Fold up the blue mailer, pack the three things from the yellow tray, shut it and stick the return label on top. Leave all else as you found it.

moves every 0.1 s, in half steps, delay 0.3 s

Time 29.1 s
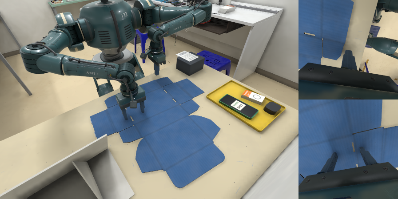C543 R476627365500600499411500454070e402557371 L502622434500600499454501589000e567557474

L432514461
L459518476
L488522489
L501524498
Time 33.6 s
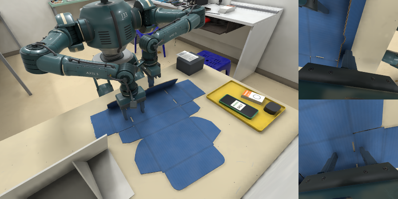C543 R476627365500600499411500454070e402558371 L496617402500600500454500589000e552556450

L557532576e544510583
L562548563
L558552549
L537536529
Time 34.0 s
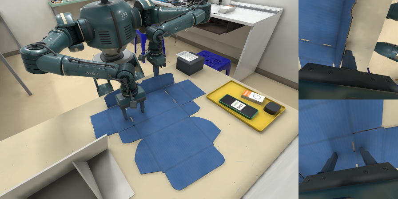C543 R476627365500600499411500454070e402558371 L504617421500600499454501589000e563556465

hold
hold
hold
L509502487500502500500
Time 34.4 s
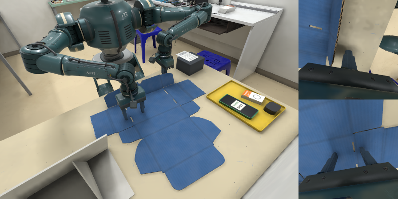C543 R476627365500600499411500454070e402557371 L514626430500600500454500589000e569560480

L520502475
L530502453500486500500
L537502431500470500500
L533502418500464500500
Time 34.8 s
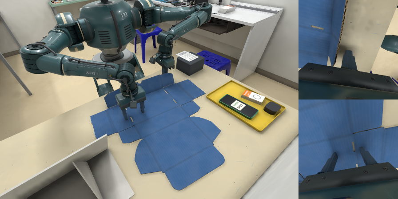C543 R476627365500600499411500454070e402557371 L515626429500600500455500589000e569560480

L521502414500464500500e479498446
L502502424500464500500e476492444
L485502440500462500500e476496448
L470502454501462498500
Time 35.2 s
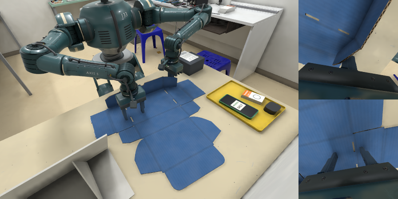C543 R476627365500600499411500454070e402557371 L522626414500600500437500577000e568561475

L460500465500462500500
L449502481500462500500
L441502496500462500500
L442502510500462500500
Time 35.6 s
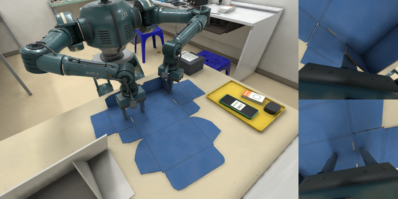C543 R476627365500600499411500454070e402557371 L518626402500600500417500556000e562560463

L452502517500464500500
L473500513500478500500
L492498502500490500500
L510490485501486503500
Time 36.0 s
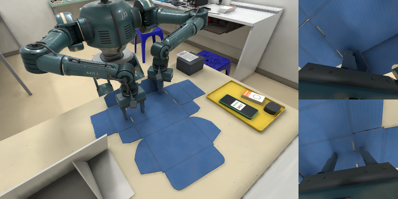C543 R476627365500600499411500454070e402557371 L506626402500600500405501530000e557560456

L527480471501474503500
L547478468500468500500
L561480471500468500500e509484514
L576482473502470501500
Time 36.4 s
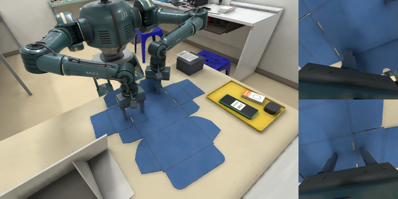C543 R476627365500600499412500453070e402557371 L505624401500600499401500517000e557560455

L589486470500470500500
L590498467500470500500
L590510464501470498500
L587520461501470498500
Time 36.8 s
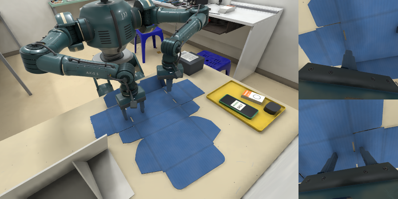C543 R476627365500600499412500453070e402557371 L519620395500600500400500493000e559557458

L584522457500470500500
L584524457500470500500
L579524458499474497500e484512475
L548526474499484497500e486506483
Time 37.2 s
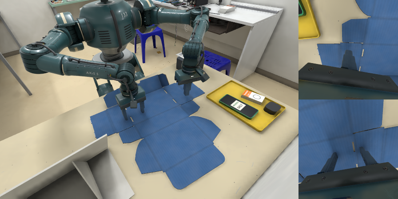C543 R476627365500600499412500453070e402557371 L539622387500600500405500470000e560559459

L516524491
L502524496
L499522497
L498516499
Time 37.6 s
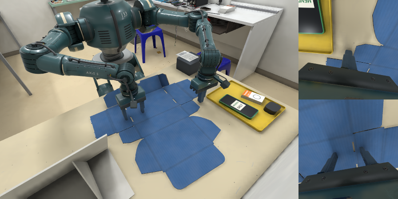C543 R476627365500600499412500453070e402557371 L552627381500600500411500455000e557562455

hold
hold
L490512497
L482510495502498501500
L475510491
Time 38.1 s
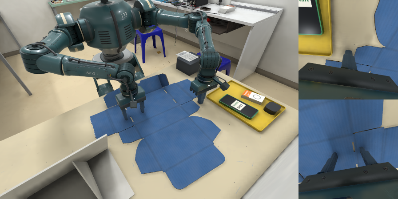C543 R476627365500600499412500453070e402558371 L552628380501600499411500455000e557564455

L474510488
L481508490
L488506493
L489504494
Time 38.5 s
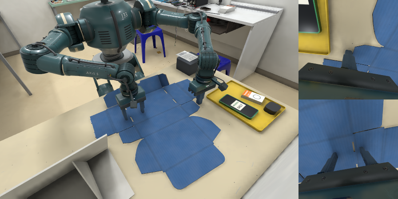C543 R476627365500600499412500453070e402558371 L550628380501600500411501454000e556564454

L489502494
L489498494
L489494494
L488486493
L486482492
L486480492
